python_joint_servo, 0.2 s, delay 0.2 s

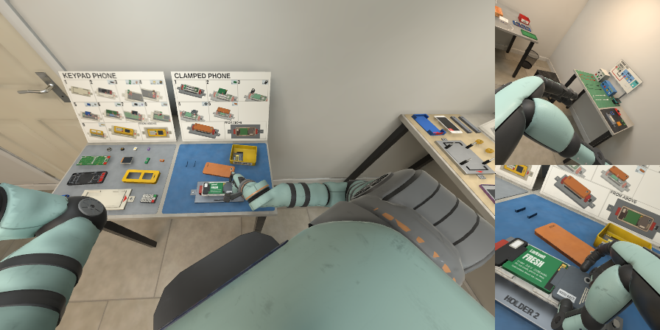R joints 9 42 -50 128 17 -87 129, 354 -139 882, 23 40 -89, 89 -46 2, 28, tips 16 13 91, 15 69 91, 5 38 53. L joints 67 -2 38 132 72 100 -131, 352 491 1366, 74 66 -17, 68 -70 21, 81, tips 13 10 103, 18 -89 104, 3 -89 105. Torso joints 339. Base. Head -31 53. Camera 74 -38 1459, 49 -31 -82, -51 -86 2
right.servo_j([0.164, 0.738, -0.881, 2.238, 0.290, -1.525, 2.257])
right.gripper.move(0.028)
right.move_thumb(0.016, 0.013, 0.091)
right.move_index(0.015, 0.069, 0.091)
right.move_middle(0.005, 0.038, 0.053)
left.servo_j([1.167, -0.041, 0.663, 2.309, 1.259, 1.744, -2.293])
left.gripper.move(0.081)
left.move_thumb(0.013, 0.010, 0.103)
left.move_index(0.018, -0.089, 0.104)
left.move_middle(0.003, -0.089, 0.105)
torso.move(0.339)
base.move(0.000, 0.000, 0.000)
head.move(-0.538, 0.924)

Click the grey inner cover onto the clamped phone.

right.servo_j([0.160, 0.731, -0.872, 2.255, 0.303, -1.551, 2.254])
right.gripper.move(0.013)
right.move_thumb(0.014, 0.027, 0.087)
right.move_index(0.016, 0.052, 0.086)
right.move_middle(0.005, 0.038, 0.052)
left.servo_j([1.171, -0.040, 0.665, 2.312, 1.259, 1.744, -2.299])
